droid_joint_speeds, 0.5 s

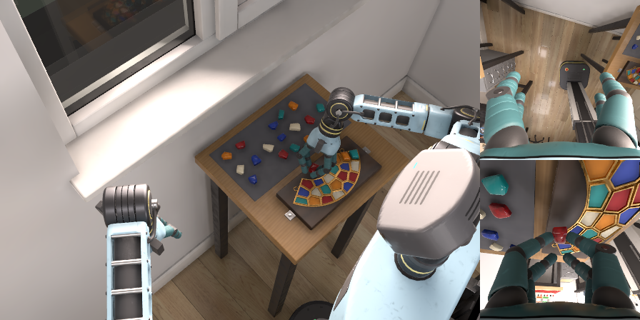R joints -11 58 -6 110 -102 78 13, 359 -297 65, -1 41 -91, -100 -5 -1, 16, tips 19 -16 131, 19 16 131, -19 12 130, -19 -12 130. L joints 124 50 -105 101 -67 97 -41, 456 219 390, 0 0 -100, 0 -100 0, 112, tips 19 66 131, 19 -66 131, -19 -66 131, -19 66 131. Torso joints 794. Base. Camera 131 406 1366, 27 -41 -87, -81 -58 2

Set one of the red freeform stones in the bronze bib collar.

[-0.95, -0.04, 0.80, 0.16, 0.09, 0.06, -0.60, 0.99, 0.000, 0.000, 0.000, 0.000, 0.000, 0.000, 0.000, 0.000, 0.000, 0.000, 0.000, 0.000, 0.00, 0.00, 0.00, 0.00, 0.00, 0.00, 0.00, 0.00, 0.000, 0.000, 0.000, 0.000, 0.000, 0.000, 0.000, 0.000, 0.000, 0.000, 0.000, 0.000, 0.001, 0.000, 0.000, 0.000]
